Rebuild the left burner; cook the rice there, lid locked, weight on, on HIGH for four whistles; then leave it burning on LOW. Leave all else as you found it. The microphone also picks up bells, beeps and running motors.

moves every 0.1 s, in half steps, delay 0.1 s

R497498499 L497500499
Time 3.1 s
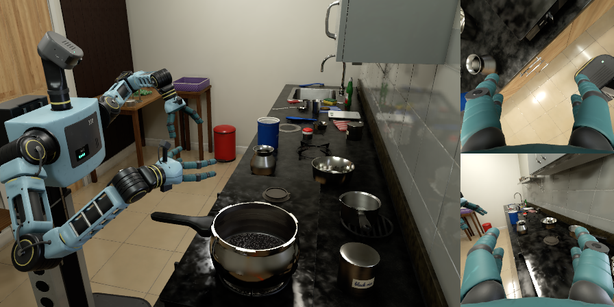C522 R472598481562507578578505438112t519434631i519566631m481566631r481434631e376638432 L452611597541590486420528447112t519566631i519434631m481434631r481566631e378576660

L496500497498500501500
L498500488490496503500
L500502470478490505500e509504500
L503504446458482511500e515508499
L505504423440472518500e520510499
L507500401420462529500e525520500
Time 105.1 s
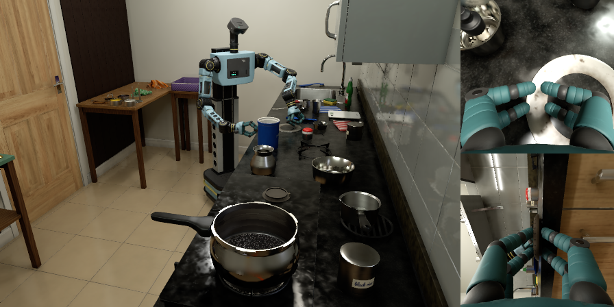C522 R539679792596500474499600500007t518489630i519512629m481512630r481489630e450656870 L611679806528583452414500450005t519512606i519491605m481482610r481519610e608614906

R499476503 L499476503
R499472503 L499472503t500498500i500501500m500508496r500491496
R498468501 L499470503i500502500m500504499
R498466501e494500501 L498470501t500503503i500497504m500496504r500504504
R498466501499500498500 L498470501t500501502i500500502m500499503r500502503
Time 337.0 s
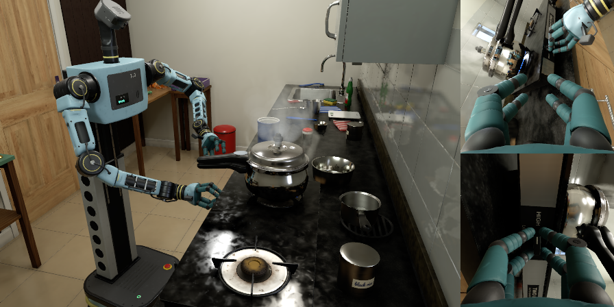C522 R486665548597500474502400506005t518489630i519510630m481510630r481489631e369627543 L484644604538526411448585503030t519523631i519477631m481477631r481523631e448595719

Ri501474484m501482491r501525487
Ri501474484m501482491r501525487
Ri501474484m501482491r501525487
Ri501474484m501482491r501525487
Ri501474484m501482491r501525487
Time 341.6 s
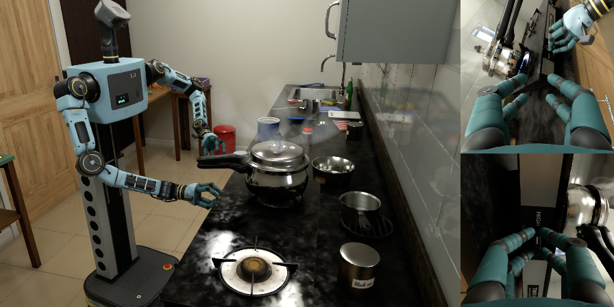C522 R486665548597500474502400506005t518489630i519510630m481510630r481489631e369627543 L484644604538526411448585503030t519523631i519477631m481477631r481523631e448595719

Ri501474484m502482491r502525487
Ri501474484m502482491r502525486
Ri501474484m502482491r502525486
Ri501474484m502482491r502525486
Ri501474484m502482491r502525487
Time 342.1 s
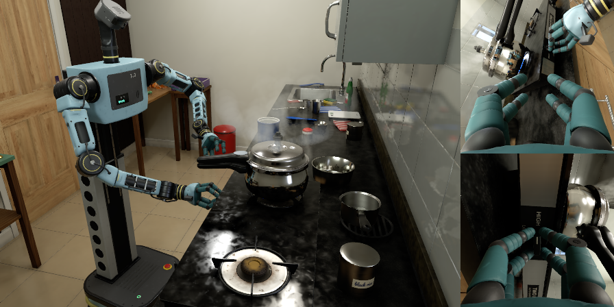C522 R486665548597500474502400506005t518489630i519510630m481510630r481489631e369627543 L484644604538526411448585503030t519523631i519477631m481477631r481523631e448595719

Ri501474484m502482491r502525487
Ri501474484m502482491r502525486
Ri501474484m502482491r502525486
Ri501474484m502482491r502525486
Ri501474484m502482491r502525487
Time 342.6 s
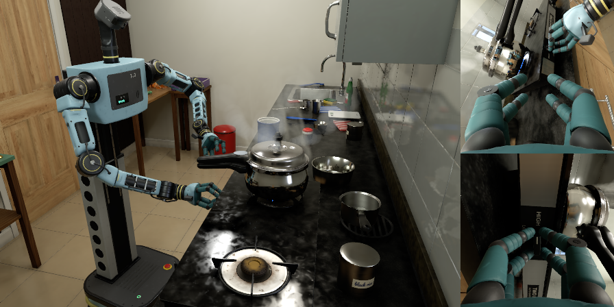C522 R486665548597500474502400506005t518489631i519510630m481510630r481489631e369627543 L484644604538526411448585503030t519523631i519477631m481477631r481523631e448595719

Ri501474484m502482491r502525487
Ri501474484m502482491r502525486
Ri501474484m502482491r502525486
Ri501474484m502482491r502525486
Ri501474484m502482491r502525487
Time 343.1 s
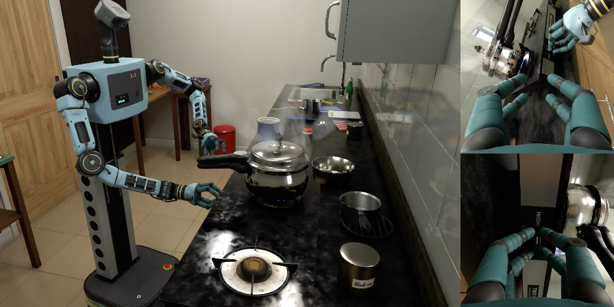C522 R486665548597500474502400507005t518489631i519510630m481510630r481489631e369627543 L484644604538526411448585503030t519523631i519477631m481477631r481523631e448595719

Ri501474484m502482491r502525487
Ri501474484m502482491r502525486
Ri501474484m502482491r502525486
Ri501474484m502482491r502525486
Ri501474484m502482491r502525487
Ri501474484m502482491r502525487
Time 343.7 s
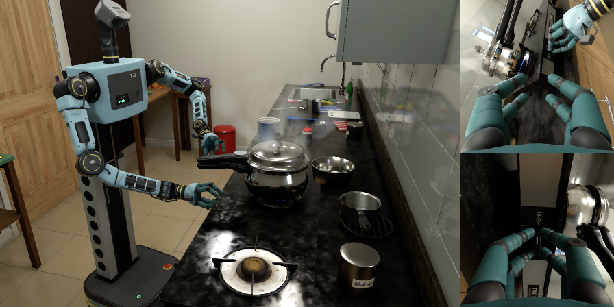C522 R486665548597500474502400507005t518489631i519510630m481510630r481489631e369627543 L484644604538526411448585503030t519523631i519477631m481477631r481523631e448595719

Ri501474484m502482491r502525486
Ri501474484m502482491r502525486
Ri501474484m502482491r502525486
Ri501474484m502482491r502525486
Ri501474484m502482491r502525487
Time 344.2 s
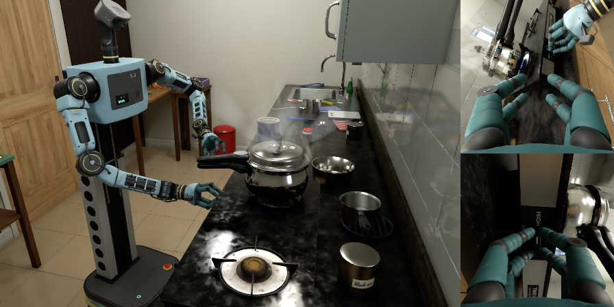C522 R486665548597500474502400507005t518489631i519510630m481510630r481489631e369627543 L484644604538526411448585503030t519523631i519477631m481477631r481523631e448595719

Ri501474484m502482491r502525487
Ri501474484m502482491r502525486
Ri501474484m502482491r502525486
Ri501474484m502482491r502525486
Ri501474484m502482491r502525486
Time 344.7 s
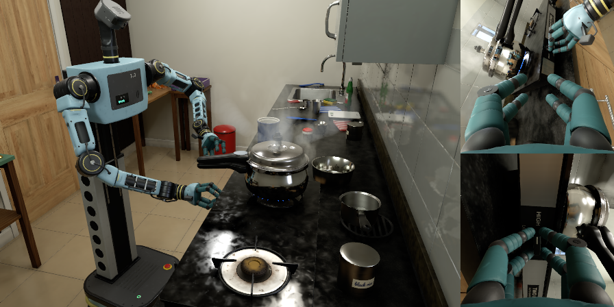C522 R486665548597500474502400507005t518489631i519510630m481510630r481489631e369627543 L484644604538526411448585503030t519523631i519477631m481477631r481523631e448595719

Ri501474484m502482491r502525486
Ri501474484m502482491r502525487
Ri501474484m502482491r502525487
Ri501474484m502482491r502525486
Ri501474484m502482491r502525486
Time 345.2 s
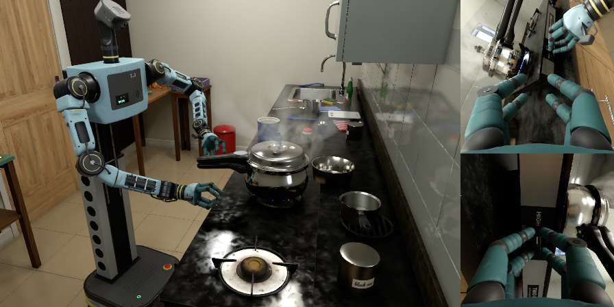C522 R486665548597500474502400507005t518489631i519510630m481510630r481489631e369627543 L484644604538526411448585503030t519523631i519477631m481477631r481523631e448595719

Ri501474484m502482491r502525486
Ri501474484m502482491r502525486
Ri501474484m502482491r502525487
Ri501474484m502482491r502525487
Ri501474484m502482491r502525486
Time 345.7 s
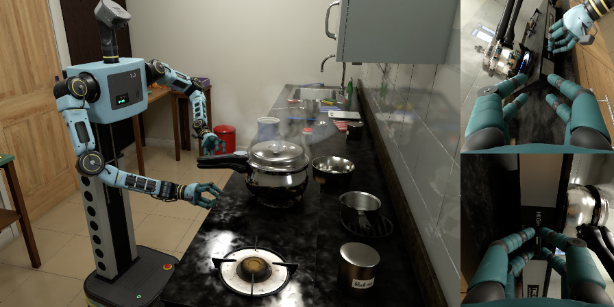C522 R486665548597500474502400507005t518489631i519510630m481510630r481489631e369627543 L484644604538526411448585503030t519523631i519477631m481477631r481523631e448595719

Ri501474484m502482491r502525486
Ri501474484m502482491r502525486
Ri501474484m502482491r502525486
Ri501474484m502482491r502525487
Ri501474484m502482491r502525487
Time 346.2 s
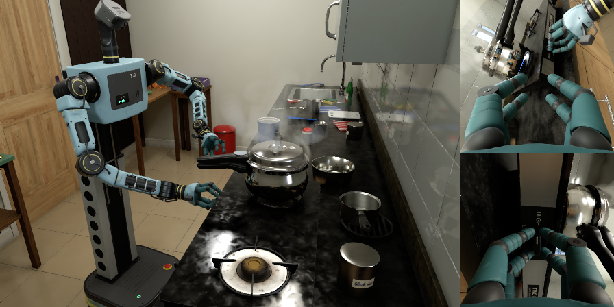C522 R486665548597500474502400507005t518489631i519510630m481510630r481489631e369627543 L484644604538526411448585503030t519523631i519477631m481477631r481523631e448595719

Ri501474484m502482491r502525486
Ri501474484m502482491r502525486
Ri501474484m502482491r502525486
Ri501474484m502482491r502525486
Ri501474484m502482491r502525486
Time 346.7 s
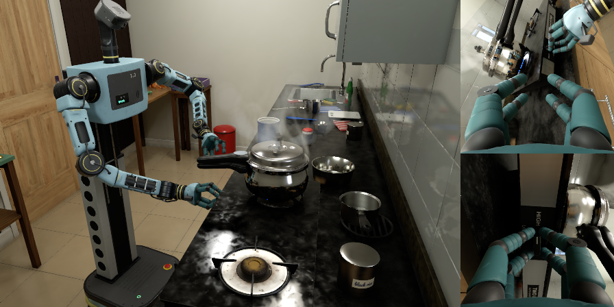C522 R486665548597500474502400507005t518489631i519510630m481510630r481489631e369627543 L484644604538526411448585503030t519523631i519477631m481477631r481523631e448595719

Ri501474484m502482491r502525487
Ri501474484m502482491r502525487
Ri501474484m502482491r502525486
Ri501474484m502482491r502525486
Ri501474484m502482491r502525486
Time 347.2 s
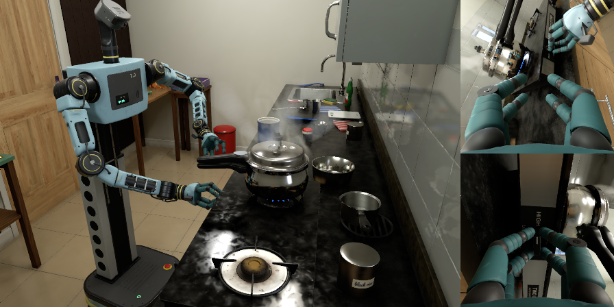C522 R486665548597500474502400507005t518489631i519510630m481510630r481489631e369627543 L484644604538526411448585503030t519523631i519477631m481477631r481523631e448595719

Ri501474484m502482491r502525486
Ri501474484m502482491r502525487
Ri501474484m502482491r502525487
Ri501474484m502482491r502525486
Ri501474484m502482491r502525486
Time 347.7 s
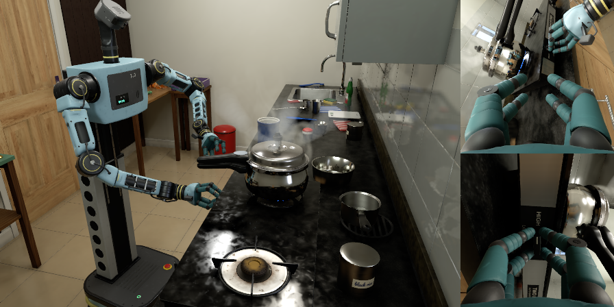C522 R486665548597500474502400507005t518489631i519510630m481510630r481489631e369627543 L484644604538526411448585503030t519523631i519477631m481477631r481523631e448595719

Ri501474484m502482491r502525486
Ri501474484m502482491r502525487
Ri501474484m502482491r502525487
Ri501474484m502482491r502525486
Ri502474484m502482491r502525486
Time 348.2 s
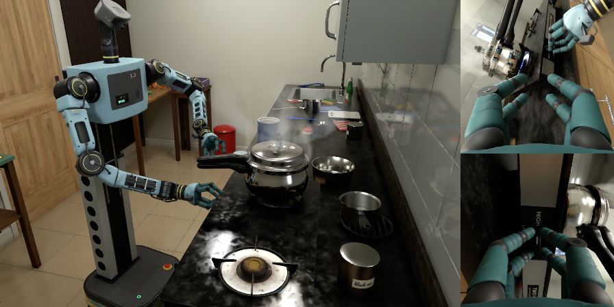C522 R486665548597500474502400507005t518489631i519510630m481510630r481489631e369627543 L484644604538526411448585503030t519523631i519477631m481477631r481523631e448595719

Ri502474484m502482491r502525486
Ri502474484m502482491r502525487
Ri502474484m502482491r502525487
Ri502474484m502482491r502525486
Ri502474484m502482491r502525486
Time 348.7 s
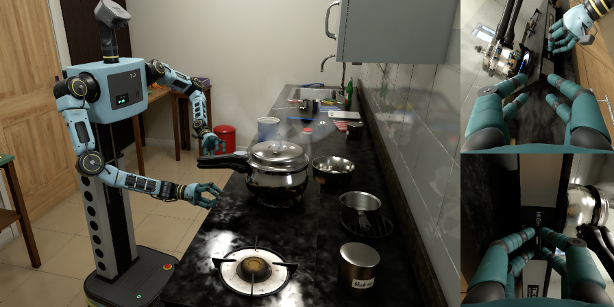C522 R486665548597500474502400507005t518489631i519510630m481510630r481489631e369627543 L484644604538526411448585503030t519523631i519477631m481477631r481523631e448595719

Ri502474484m502482491r502525486
Ri502474484m502482491r502525487
Ri502474484m502482491r502525487
Ri502474484m502482491r502525486
Ri502474484m502482491r502525486
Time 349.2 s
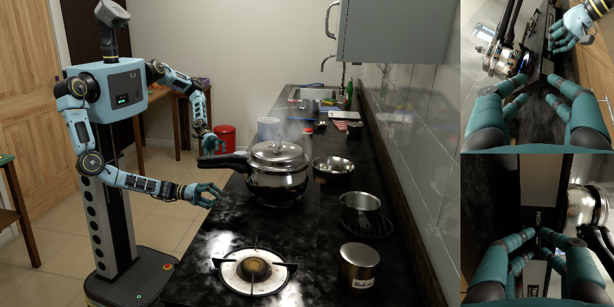C522 R486665548597500474502400507005t518489631i519510630m481510630r481489631e369627543 L484644604538526411448585503030t519523631i519477631m481477631r481523631e448595719

Ri502474484m502482491r502525487
Ri502474484m502482491r502525487
Ri502474484m502482491r502525486
Ri502474484m502482491r502525486
Ri502474484m502482491r502525487
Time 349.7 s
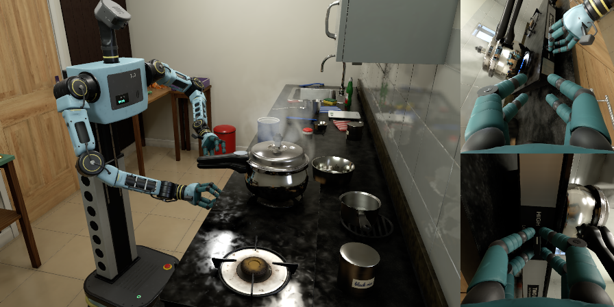C522 R486665548597500474502400507005t518489631i519510630m481510630r481489631e369627543 L484644604538526411448585503030t519523631i519477631m481477631r481523631e448595719

Ri502474484m502482491r502525487
Ri502474484m502482491r502525487
Ri502474484m502482491r502525486
Ri502474484m502482491r502525486
Ri502474484m502482491r502525487
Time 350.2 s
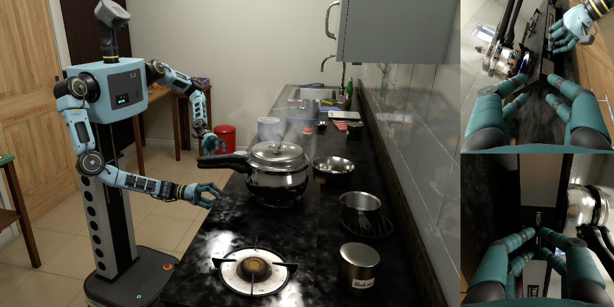C522 R486665548597500474502400507005t518489631i519510630m481510630r481489631e369627543 L484644604538526411448585503030t519523631i519477631m481477631r481523631e448595719

Ri502474484m502482491r502525487
Ri502474484m502482491r502525487
Ri502474484m502482491r502525486
Ri502474484m502482491r502525486
Ri502474484m502482491r502525487
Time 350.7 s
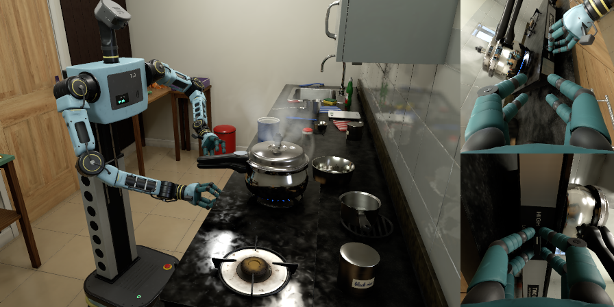C522 R486665548597500474502400507005t518489631i519510630m481510630r481489631e369627543 L484644604538526411448585503030t519523631i519477631m481477631r481523631e448595719

Ri502474484m502482491r502525487
Ri502474484m502482491r502525487
Ri502474484m502482491r502525486
Ri502474484m502482491r502525486
Ri502474484m502482491r502525487
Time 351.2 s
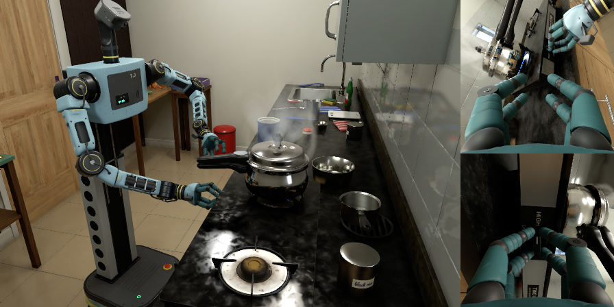C522 R486665548597500474502400507005t518489631i519510630m481510630r481489631e369627543 L484644604538526411448585503030t519523631i519477631m481477631r481523631e448595719

Ri502474484m502482491r502525487
Ri502474484m502482491r502525487
Ri502474484m502482491r502525486
Ri502474484m502482491r502525486
Ri502474484m502482491r502525487
Ri502474484m502482491r502525487
Ri502474484m502482491r502525487
Ri502474484m502482491r502525486
Ri502474484m502482491r502525486
Ri502474484m502482491r502525487
Ri502474484m502482491r502525487
Ri502474484m502482491r502525487
Ri502474484m502482491r502525486
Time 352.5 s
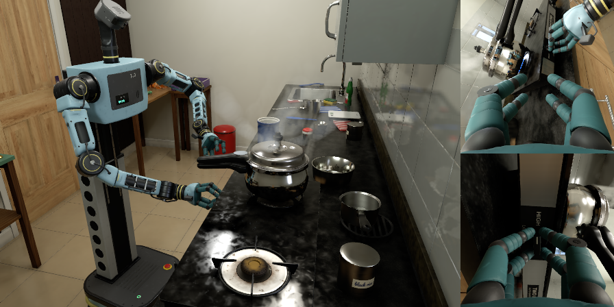C522 R486665548597500474502400507005t518489631i519510630m481510630r481489631e369627543 L484644604538526411448585503030t519523631i519477631m481477631r481523631e448595719

Ri502474484m502482491r502525486
Ri502474484m502482491r502525487
Ri502474484m502482491r502525487
Ri502474484m502482491r502525487
Ri502474484m502482491r502525487
Ri502474484m502482491r502525487
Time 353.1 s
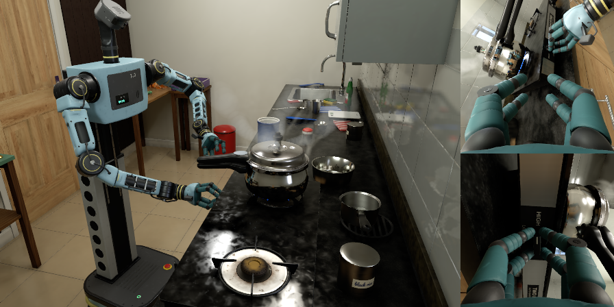C522 R486665548597500474502400507005t518489631i519510630m481510630r481489631e369627543 L484644604538526411448585503030t519523631i519477631m481477631r481523631e448595719

Ri502474484m502482491r502525487
Ri502474484m502482491r502525487
Ri502474484m502482491r502525487
Ri502474484m502482491r502525487
Ri502474484m502482491r502525487
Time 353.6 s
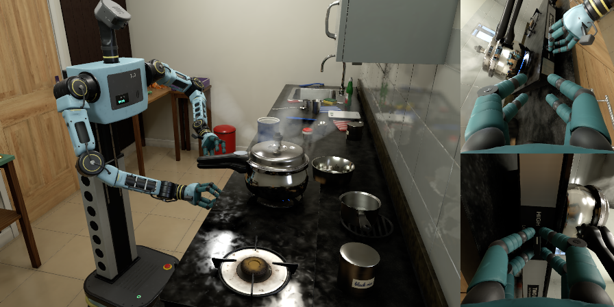C522 R486665548597500474502400507005t518489631i519510630m481510630r481489631e369627543 L484644604538526411448585503030t519523631i519477631m481477631r481523631e448595719

Ri502474484m502482491r502525487
Ri502474484m502482491r502525487
Ri502474484m502482491r502525487
Ri502474484m502482491r502525487
Ri502474484m502482491r502525487
